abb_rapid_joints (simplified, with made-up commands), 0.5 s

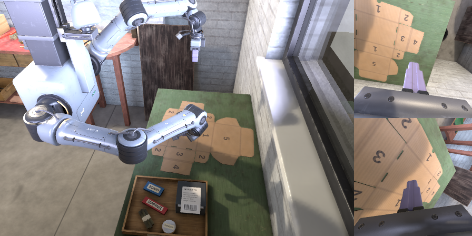R joints 88 15 -96 69 -65 35 102, 519 40 109, -30 55 -78, -65 48 59, 0. L joints 138 -10 130 81 71 50 -152, 541 374 333, 0 0 -100, 0 100 0, 0. Torso joints 557. Base. Camera 586 -842 1000, -9 74 -67, 99 11 0
T_ROB_R: MoveAbsJ [88.2,15.0,-95.6,68.8,-64.6,35.0,101.7], v10, fine, tool0;
T_ROB_R: g_MoveTo 0.0;
T_ROB_L: MoveAbsJ [137.7,-10.5,129.6,80.8,71.3,50.4,-151.9], v10, fine, tool0;
T_ROB_L: g_MoveTo 0.0;
Set_torso [557.2];
Set_base [0.0,0.0,0.0];

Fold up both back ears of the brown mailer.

T_ROB_R: MoveAbsJ [99.3,8.7,-110.8,65.5,-67.1,32.9,100.4], v150, fine, tool0;
T_ROB_R: g_MoveTo 0.3;
T_ROB_L: MoveAbsJ [137.4,-10.7,129.5,81.1,71.1,50.0,-152.2], v10, fine, tool0;
T_ROB_L: g_MoveTo 0.4;
Set_torso [560.2];
Set_base [0.2,-0.1,0.0];
